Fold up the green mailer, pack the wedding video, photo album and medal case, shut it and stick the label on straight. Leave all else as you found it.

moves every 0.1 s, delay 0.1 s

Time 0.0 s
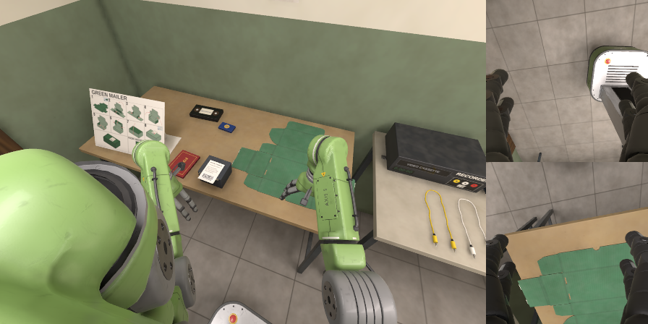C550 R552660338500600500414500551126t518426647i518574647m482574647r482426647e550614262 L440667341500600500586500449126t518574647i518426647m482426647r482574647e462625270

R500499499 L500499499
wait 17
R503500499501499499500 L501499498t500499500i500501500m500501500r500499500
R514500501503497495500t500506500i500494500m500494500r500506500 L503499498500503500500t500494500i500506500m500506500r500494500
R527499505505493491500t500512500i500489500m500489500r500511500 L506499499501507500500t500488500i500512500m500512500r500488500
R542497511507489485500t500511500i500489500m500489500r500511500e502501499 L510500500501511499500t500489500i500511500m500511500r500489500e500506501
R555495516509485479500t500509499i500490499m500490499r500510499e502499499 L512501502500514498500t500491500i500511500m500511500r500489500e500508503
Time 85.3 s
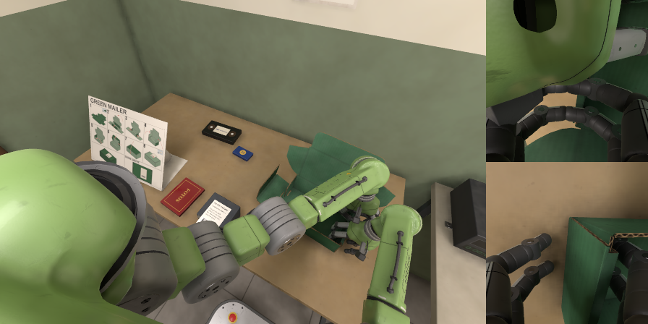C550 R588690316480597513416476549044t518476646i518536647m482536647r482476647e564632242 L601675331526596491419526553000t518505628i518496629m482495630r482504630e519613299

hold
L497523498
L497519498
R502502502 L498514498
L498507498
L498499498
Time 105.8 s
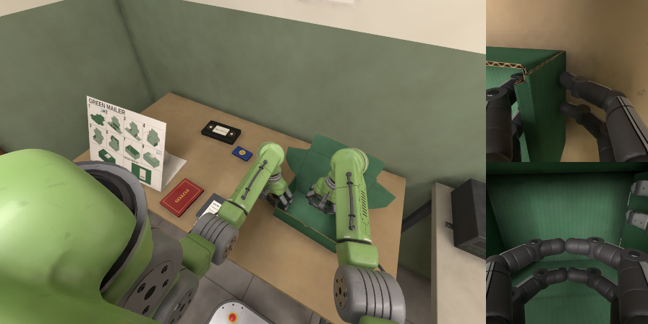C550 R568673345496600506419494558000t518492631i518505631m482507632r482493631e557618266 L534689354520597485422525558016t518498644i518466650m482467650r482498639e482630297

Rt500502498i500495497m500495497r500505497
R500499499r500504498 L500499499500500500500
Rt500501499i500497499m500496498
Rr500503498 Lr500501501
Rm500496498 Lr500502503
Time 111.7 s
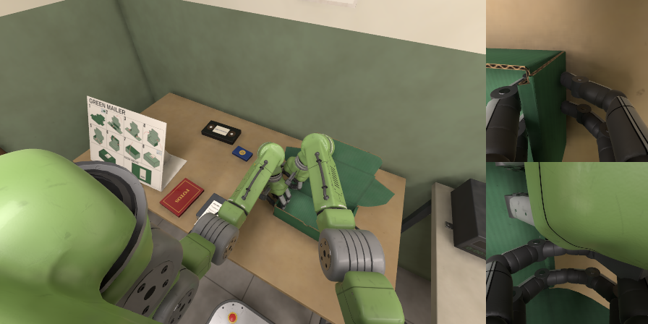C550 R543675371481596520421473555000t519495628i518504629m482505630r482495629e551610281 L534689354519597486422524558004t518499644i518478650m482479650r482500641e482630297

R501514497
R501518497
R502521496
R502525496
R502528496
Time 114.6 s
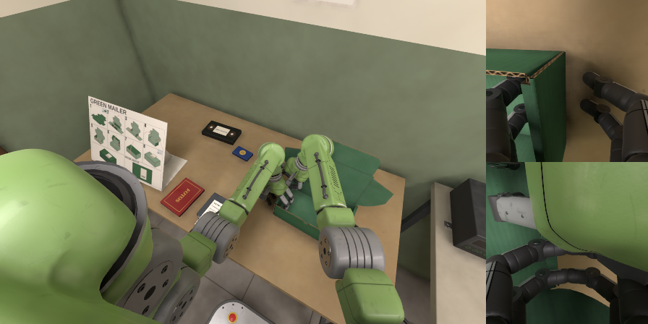C550 R544676372482596521421473555000t519495628i518505629m482505630r482495629e552610284 L535690356519597486422524558044t518525646i518464647m482464647r482525647e483630300

R501522496
R501518497
R499512497
R499506498
R498497499
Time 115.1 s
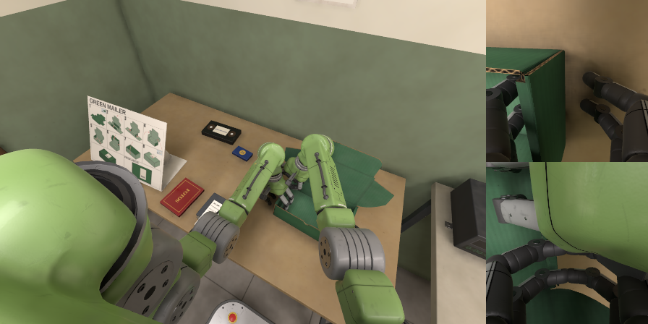C550 R543676371482596520421474555000t519495628i518504629m482505630r482495629e552610282 L534690355519597486422524558044t518525646i518464647m482464647r482525647e483630298

R498489499
R498483499t500516488
R499484497
R499491497
R500496498 L500499499
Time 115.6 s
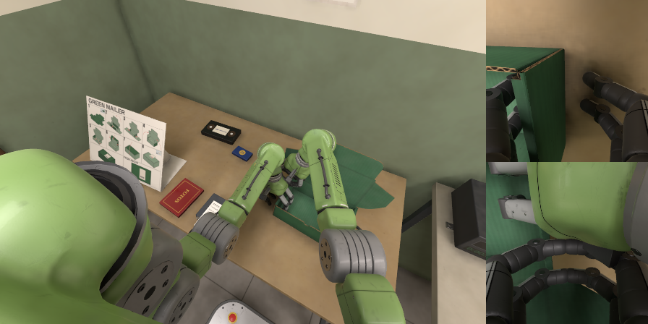C550 R542670370481596520421473555000t519494629i518504630m482505630r482495630e551609280 L534690354519597486422524558044t518525646i518464647m482464647r482525647e482630297

hold
hold
R504493497t500512491i500479483m500478483r500521484 L500493499t500519501i500489500m500489500r500522500
R510486493t500508494i500484489m500483489r500516489 L500485498t500528500i500483500m500483500r500528500
R518482487t500504496i500490493m500489493r500510493 L500477498t500529500i500480500m500480500r500529500
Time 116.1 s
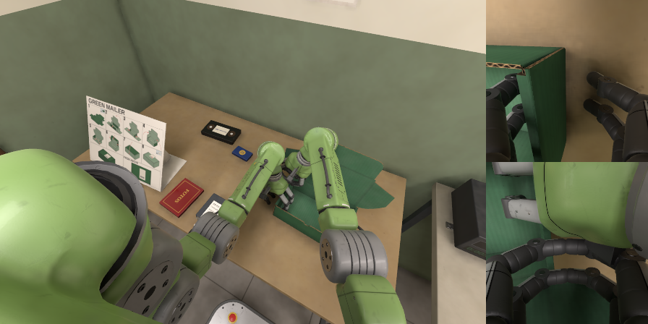C550 R544667369481596520421473555000t519494629i518504630m482505630r482495630e551609279 L534688354519597486422524558060t518535647i518459647m482459647r482535647e482630297

R525484481t499500499i500497497m500496497r500503497 L500471498t500523499i500481499m500481499r500523499
R533490476500499500500t499498500i500500499m500499499r500500499 L500468499t500519499i500482499m500482499r500520499
R538497473t500498500i500501499m500499499 L499469502t500514500i500483499m500483499r500518499
R541499470498500499500m500499499e516512482 L495476508500503501500
R543499469i500499499 L490483516500507501500t500506500r500505500
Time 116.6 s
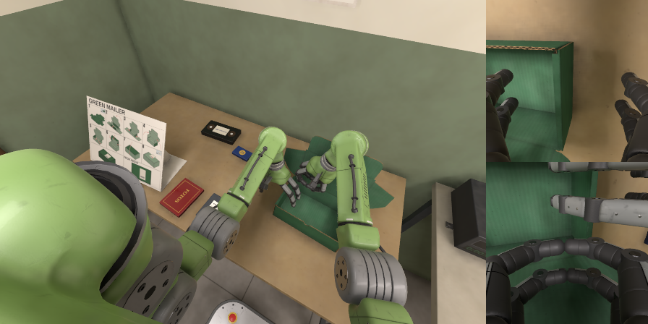C550 R560662358481596520420473554000t518491629i518505630m482506630r482493630e557612271 L533673356519597486423524559125t518570647i518429646m482429646r482572646e482624298

R543498468497500497500t500507496i500490493m500489492r500511492 L487491523501509501500
R542498468496500496500t500514491i500481485m500480484r500520484 L483497528502511501500t500501500
R542498467495500496500t500514490i500479483m500478481r500522482 L480500532502512501500
R542497467495500496500t500509493i500485488m500484487r500516488 L478500536502514502500
R542497467495500496500t500505496i500491493m500490492r500510493 L477500538503515502500
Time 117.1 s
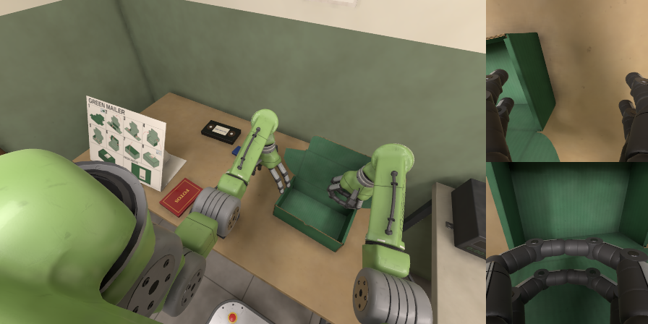C550 R584661341486598515419480556000t519493628i518503628m482505628r482494628e565615261 L525670371515598485435521573126t518574647i518426646m482426646r482574647e484619309

R543497467495500495500t500500499i500497498m500496497r500504497 L477500538503514502500
R543497468495499495500t500496502i500503502m500502501r500498501 L477500538503514502500
R542497468495500496500 L477500538504515501500
R542497467495500496500i500502501m500501500 L477500537504514501500
R541497468495500496500t500497501i500504502m500505501r500494502 L478500535503513502500
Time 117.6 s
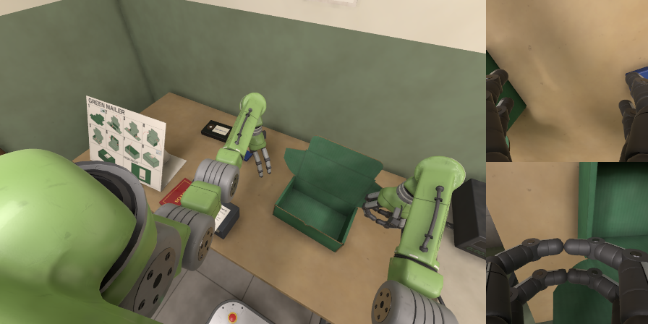C550 R607659323494600507418491557000t519489629i518506629m482507629r482493629e571615255 L512670392508599485458516589126t518574647i518426646m482426646r482574647e483612326

R536498471496500496500t500501501i500502502m500502502r500497502 L481499531503512502500
R531498475497500496500t500502501i500500501m500501501r500499501 L485499525503510501500
R523498481497500497500t499503500 L490500518503507501500
R515498487498500498500t499504500i500498500m500498500r500502500 L492499511502505501500
R507499493m500497500r500502500 L496499505
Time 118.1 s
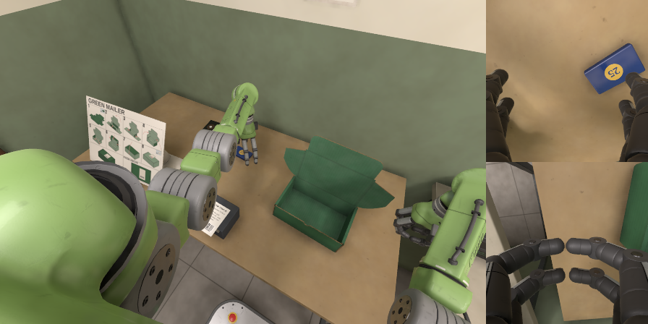C550 R624658310500600501418499557000t518491630i518507631m482509631r482490630e577614251 L503670407503599487475513596126t518574647i518426646m482426646r482574647e482599339

Rt500503500i500501500m500497500r500498500e503503503
Rt500504497i500492495m500494496r500506496
Rt500511492i500481487m500484488r500517488
Rt500512490i500479484m500482486r500520486
Rt500508494i500486490m500489492r500513492
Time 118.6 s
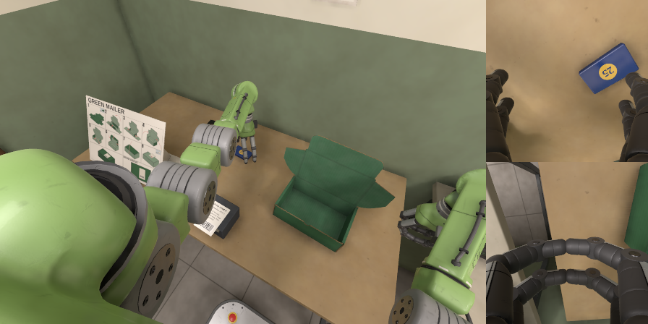C550 R625657309500600500418500557000t518494630i518505630m482505629r482493628e578614251 L503670408502599488476512596126t518574647i518426646m482426646r482574647e482596341

Rt500503497i500492495m500494497r500507497 B500502498
Rt501499499i500498498m500501500r500501500 B499509492
Rt501499500i500499499r500500501 B498519483
Rt500499500m500501500 B498530473
B497539465
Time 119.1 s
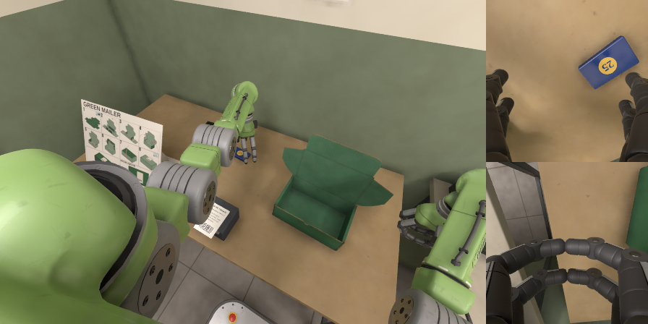C550 R625658309500600500418500557000t519492630i518505630m482507629r482493629e577614252 L502670409502599488476512596126t518574647i518426646m482426646r482574647e481596341

Rr500500499 L495500499 B497546459
Rr500501499 B497551454
Rt500508495i500489493m500489493r500510493 B497556449
Rt500514490i500480484m500480485r500519485 B497560446
Rt500515489i500479482m500479484r500521484 B497561445
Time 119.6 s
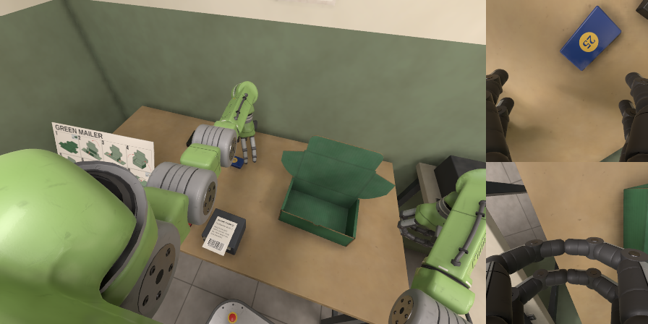C550 R625658309500600500418500557000t518493629i518504629m482506628r482494628e580614252 L503670408502599488476512596126t518574647i518426646m482426646r482574647e483596340

Rt500510493i500484488m500484489r500516489 B497560445
Rt500505496i500490493m500491494r500510494 B497557447
Rt500501499i500496497m500497498r500503498 B497554451
Rt500497501i500502501m500503501r500497501 B497548456
Ri500503501 B497541462
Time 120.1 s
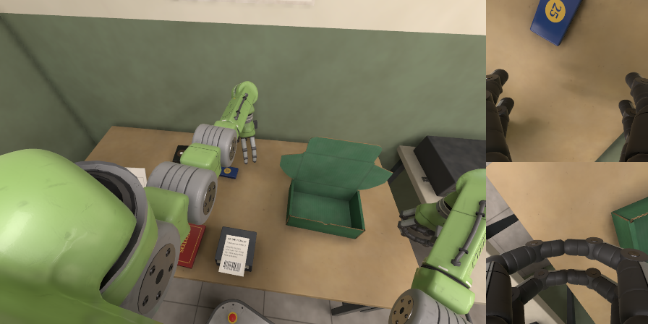C550 R626657309500600500418500557000t518492629i518504628m482506628r482494628e581614251 L503670408503599488476512596126t518574647i518426646m482426646r482574647e484596340

B498533470
Rt500502498i500496497m500496498r500504498 B498524479
Rt500510493i500485489m500485490r500515490 B499514487
Rt501516488i500478481m500477482r500523482
Rt501512491i500482485m500481485r500519486
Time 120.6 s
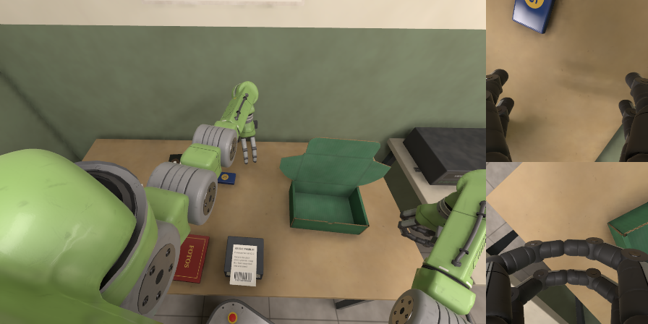C550 R626657309500600500418500557000t518493627i518504627m482505628r482494627e579614250 L504670408503599488476512596126t518574647i518426646m482426646r482574647e484596340

Rt500508495i500487491m500487491r500513491
Rt499503498i500493495m500492495r500507496
Rt499499500i500499499m500498499r500501499
Rt500495503i500506503m500504503r500496503
Rm500503503r500497504
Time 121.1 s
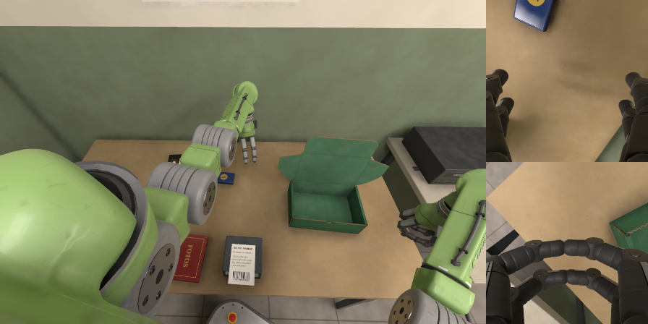C550 R625657309500600500418500557000t518492628i518504627m482506628r482493628e577614251 L503670408502599488476512596126t518574647i518426646m482426646r482574647e482596341

Rt500498502r500498502
Rt500501501i500501502m500499501r500501501
Rt500502500i500499501r500502500
Rt500503500i500498500m500498500r500503500 L497498497
R497499498t500503500i500497500m500498500 L489499497501501500500
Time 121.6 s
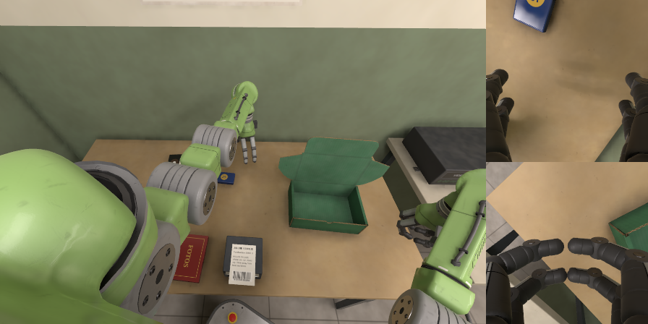C550 R625658309500600500418500557002t518490630i518509631m482507631r482492631e577614251 L503670408502599488476512596126t518574647i518426646m482426646r482574647e482596341

R496499498500501500500t500503500r500502500 L479499497501502500500
Rt500499500i500500499m500499499r500501499 L467499496502503500500
Rt500506495i500488492m500487491r500512492 L457499496502503500500
Rt500513489i500479483m500478482r500522483 L451500495502504500500
Rt500516487i500477480m500475478r500525479 L448499496503505501500
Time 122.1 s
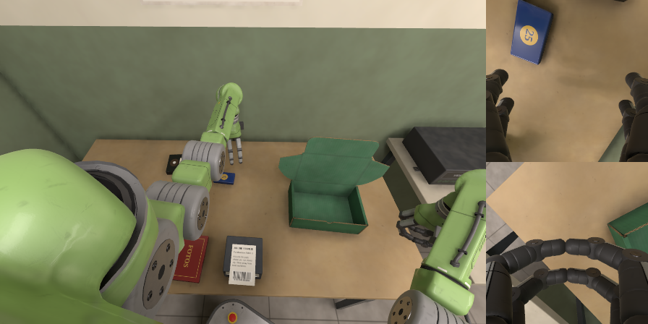C550 R625657309500600500418500558000t518493629i518504629m482506630r482494630e577614250 L487670407502600491481509598126t518574647i518426646m482426646r482574647e475605337

Rt500511492i500483487m500480485r500520485 L446500496503505501500
Rt500507495i500489492m500486490r500513490 L446500496503504501500
Rt500502498i500495496m500492495r500507495 L446500496503504501500
Rt500498501i500501500m500499499r500501499 L447500496503504501500
Rt500497501i500503501m500501500r500499500 L450500496502504500500
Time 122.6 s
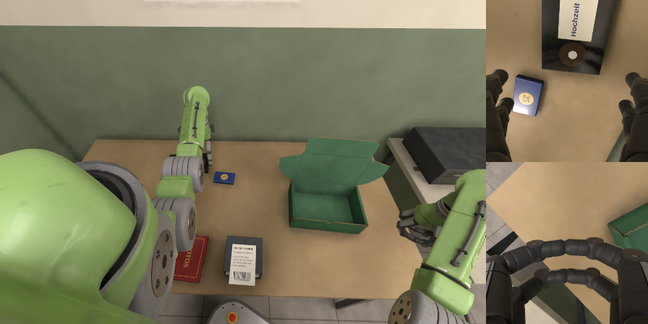C550 R625657309500600500418500558000t518493628i518504628m482505629r482494629e577614251 L457670406501600497489503599126t518574647i518426646m482426646r482574647e461613331

Rm500501499 L456503497502504500500
Rt501500500i500500499m500499499r500501499 L466511498502503501500
Rt500508495i500489492m500488491r500512491 L477518498501502501500
Rt500515490i500479484m500479483r500521483 L489519498501501501500
Rt500515489i500479484m500478481r500522482 L497514498
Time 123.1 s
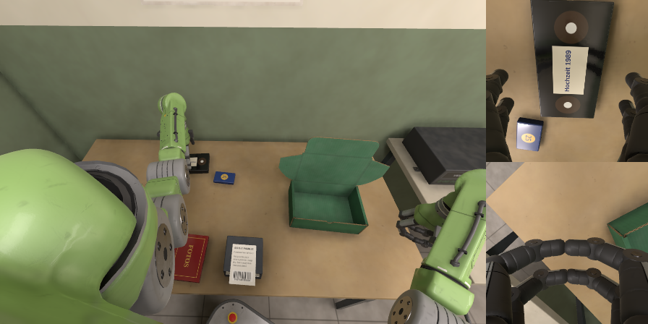C550 R625657309500600500418500558000t518493628i518505627m482505628r482494628e578614251 L438676406501600499495501600126t518574647i518426646m482426646r482574647e452615330

Rt500510494i500484489m500484488r500516488 L500507498
Rt500505496i500490493m500489492r500511492
Rt500501499i500496497m500495496r500505497
Rt500497501i500502501m500501500r500498501 L501499498
Rt500496501i500504501m500503501r500497501 L501501498t500496500i500505501m500505501r500496500
Rt500497501i500503502r500497501 L500507499t500495502i500508503m500509503r500492503
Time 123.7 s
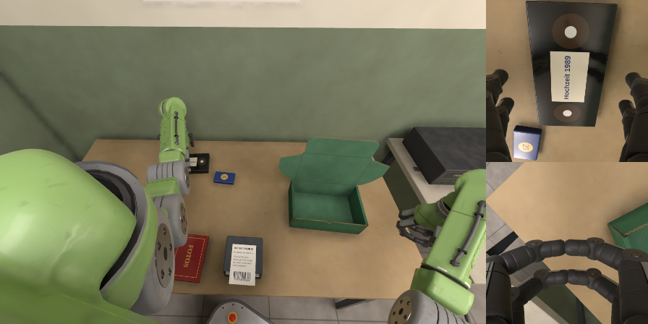C550 R625657309500600500418500558000t518492628i518505628m482506628r482494628e578614251 L438679406500600500495500600126t518574647i518426646m482426646r482574647e451616330

Rt500504498i500495497m500495496r500505496 L500513499500501500500t500500499i500501500m500501500r500499500
Rt500512493i500484489m500483489r500516489 L500517498t500499500i500502501m500502501r500498501
Rt500517488i500477481m500477481r500522481 L500517499t500489502i500517503m500517503r500483503
Rt500512492i500482486m500481486r500519486 L500515499t500498500i500501499m500500499r500499499
Rt500507495i500487491m500487491r500513491 L500511498t500495501i500507501m500507501r500494501
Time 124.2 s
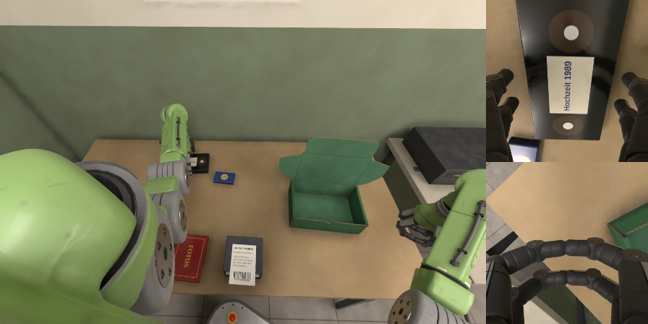C550 R625657309500600500418500558000t518494627i518505627m482505627r482494626e578614251 L437687406500600499496501600116t518567648i518435649m482435649r482566649e451616330

Rt501503498i500493496m500493496r500507496 L500505498t500505498i500491497m500491497r500509497
Rt500499501i500499500m500499500r500501500 Lr500506498
Rt500496502i500504502m500503502r500497502
Rm500503502r500497502 Lr500502499
Ri500501500m500501500r500499500
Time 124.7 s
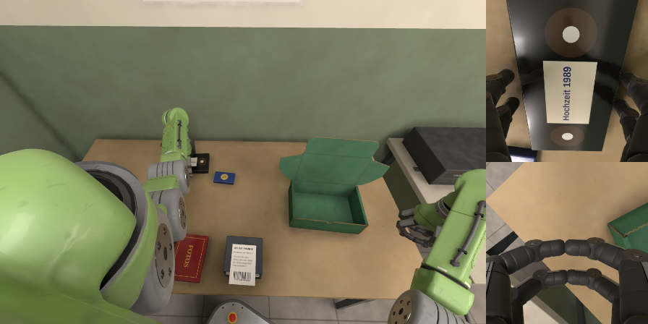C550 R625657309500600500418500558000t518492629i518506628m482507628r482493628e578614251 L437690406500600500496500600120t518569647i518432647m482432647r482568647e451616330

Rt500508495i500489493m500489492r500511493
Rt500515490i500479485m500479484r500521485 L500498497
Rt500515489i500479483m500479483r500521483 L500497496
Rt500509494i500485489m500484489r500516489 L500496496
Rt501505497i500490494m500489494r500510494
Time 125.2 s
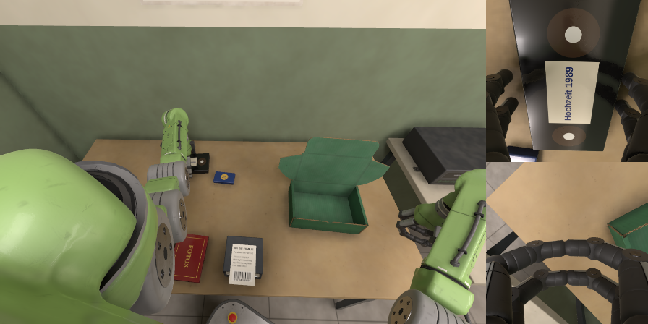C550 R625657309500600500418500558000t518494627i518504627m482506627r482494626e578614251 L437690405500600500496500600122t518569647i518431647m482431646r482569647e451617330

Rt501501499i500496498m500495498r500505498
Rt500497502i500502502m500501502r500498502
Rt500496502i500504502m500503502r500497502
Lt500494500i500504500m500505500r500496500
Rt500504497i500494496m500494495r500506496 Lt500488500i500510500m500511500r500490500
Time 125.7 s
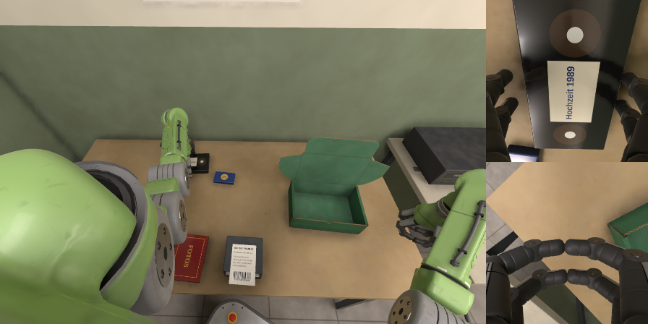C550 R625657309500600500418500558000t518491629i518506628m482507629r482492628e578614251 L437690405500600500496500600122t518569647i518431647m482431646r482569647e451617329

Rt500513492i500483488m500483487r500517488 Lt500488500i500512500m500512500r500488500
Rt500517488i500477481m500477481r500522481 Lt500498500i500511500m500512500r500489500
Rt500512492i500483487m500482486r500518486 Lt500505500i500502500m500502500r500498500
Rt500507496i500488492m500488492r500512492 Lt500498502i500509502m500510502r500490502
Rt500503498i500493496m500493496r500507496 Lt500489502i500520501m500520501r500479502
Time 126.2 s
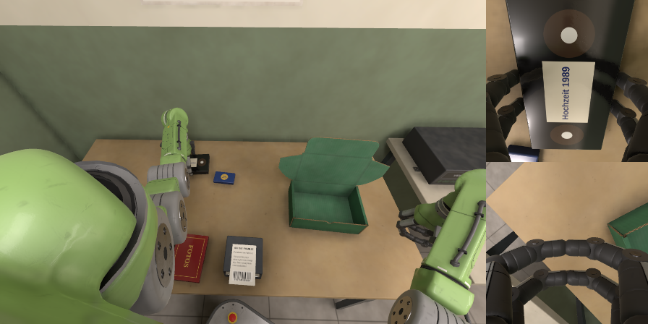C550 R625657309500600500418500558000t519494627i518505627m482505627r482494626e578614251 L437690405500600500496500600102t518561647i518443647m482443646r482559646e451618329

Rt500498501i500499500m500499500r500501500 Lt500484502i500525501m500526500r500473501
Rt500496502i500504502m500503502r500496502 Li500524500r500473501
Rt500496502m500503502
Rt500499500i500501500m500500499r500499500 Lr500472501
Rt500509495i500488492m500488492r500513492
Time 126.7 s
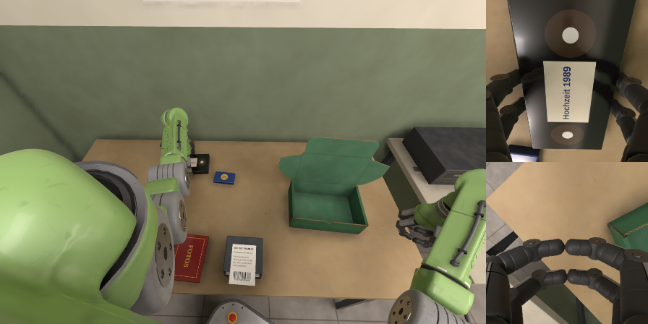C550 R625657309500600500418500558001t519490629i518507628m482508629r482492628e578614251 L437690405500600500496500600098t518559648i518445647m482445647r482559647e451618329

Rt500516489i500479483m500478483r500522483
Rt500514490i500480484m500479484r500521484
Rt500509495i500485490m500485490r500515490
Rt500504497i500491494m500490494r500510494 L500495499
Rt499500500i500497498m500496498r500505498 L500488499
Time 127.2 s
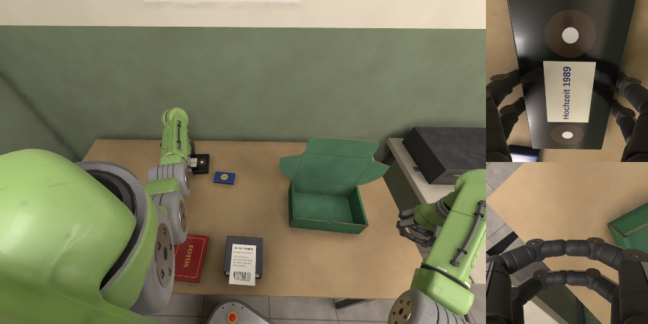C550 R625657309500600500418500558000t519494627i518504627m482505627r482494627e577614251 L437690405500600500496500600098t518559648i518445647m482445647r482559647e451618329

Rt500496502i500503502m500502502r500498502 L501479498
Rt500496502i500504502m500504502r500497502 L505471495
L512471490
Rt500505497i500494496m500494496r500506495 L520478485500501500500
Rt500513492i500483488m500483487r500517487 L529484479
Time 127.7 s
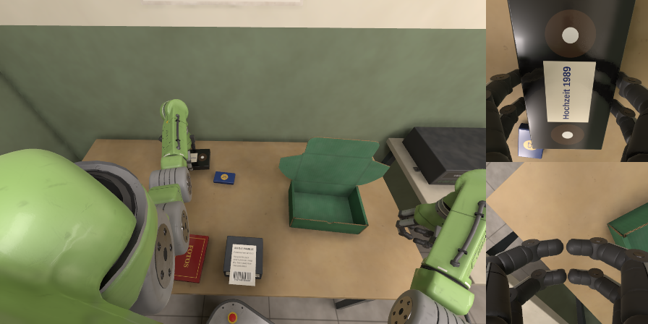C550 R625657309500600500418500558002t519489629i518508629m482508629r482492629e578614250 L441678402500600500496500600098t518559648i518445647m482445647r482559647e453619326

Rt500517488i500477482m500477481r500523481 L536487474499501500500e517516479
Rt500511493i500483488m500482487r500518487 L540488471499502500500e518516478
Rt500507496i500488492m500488492r500512492 L542488470
Rt500503498i500493496m500493496r500507497 L543487469499502499500
Rt500498501i500499500m500499500r500501501 L543487469499502499500
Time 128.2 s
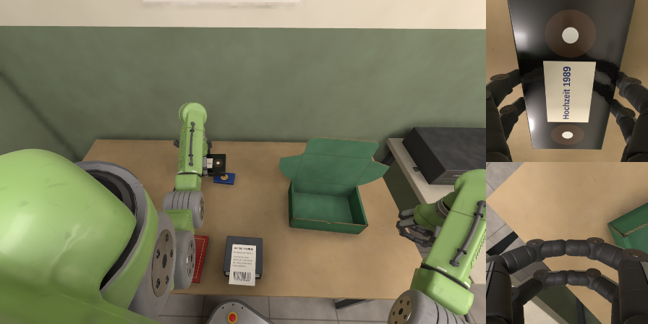C550 R625658309500600500418500558000t519494627i518504627m482505627r482494626e577614251 L461672388499600501499499600098t518559648i518445647m482445647r482559647e461627314

Rt500496502i500504502m500503502r500497502 L543487469
Rr500496502 L543488469499502500500
Rt500499500i500501500m500499500r500499500 L542488469
Rt500508495i500488492m500488492r500512492 L543488469499502499500
Rt500515489i500479483m500478483r500522483 L543488469
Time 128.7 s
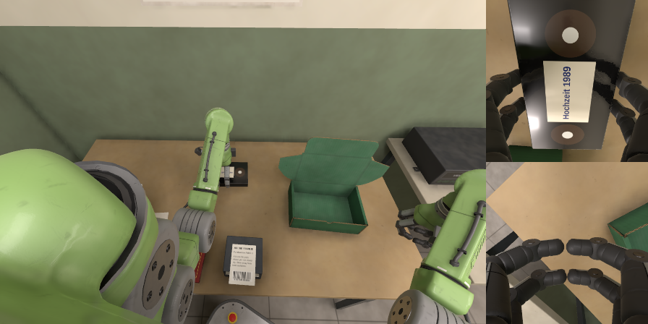C550 R625658309500600500418500558000t519490629i518507628m482507628r482492628e577614251 L484665372499600501502499600098t518559648i518445647m482445647r482559647e469628301

Rt500514490i500480484r500521483 L543488469499502499500
Rt500509495i500486490m500484489r500517489 L542488469
Rt500505497i500491494m500490494r500510494 L543488470499501500500
Rt500501500i500497498m500496498r500504498 L544489471499502500500
Rt500496502i500503502m500502502r500498502 L546492474
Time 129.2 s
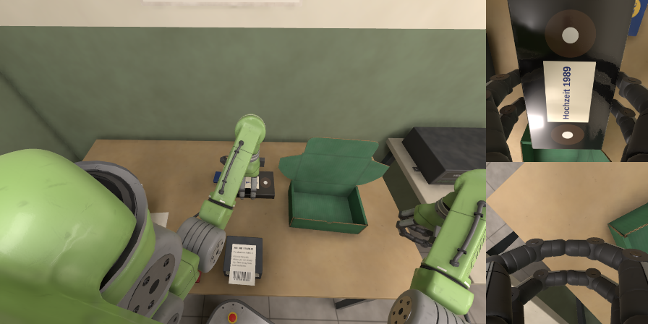C550 R625658309500600500418500558000t519493627i518504627m482505627r482494627e577614251 L507659356499600500505500600098t518559648i518445647m482445647r482559647e475623291

Ri500504502m500503502r500497502 L548495478500502499500
L550497484
Rt500505498i500494497m500494496r500506496 L551500487499501499500
Rt499512492i500483488m500483487r500517487 L551502489499501499500
Rt499517488i500477481m500477480r500523481 L551503490500502499500
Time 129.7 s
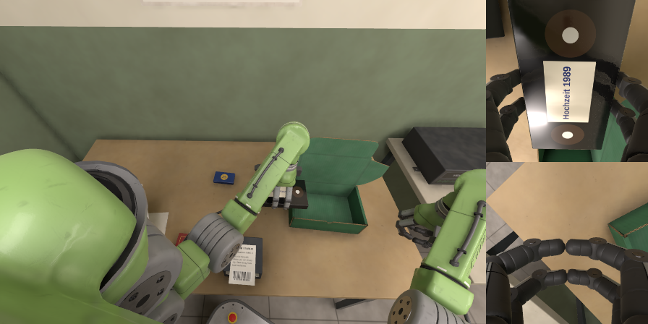C550 R625658309500600500418500558000t519492628i518505627m482506628r482494627e577614251 L534658346499600500508500600098t518559648i518445647m482445647r482559647e484619291

Rt500511492i500483487m500482486r500518487 L551502491
Rt501507496i500488492m500488492r500512492 L551502491500501499500
Rt501503498i500493496m500493496r500507496 L551502491500502499500
Rt500498501i500499500m500499500r500501500 L549502491
Rt500496502i500504502m500503502r500497502 L543501492
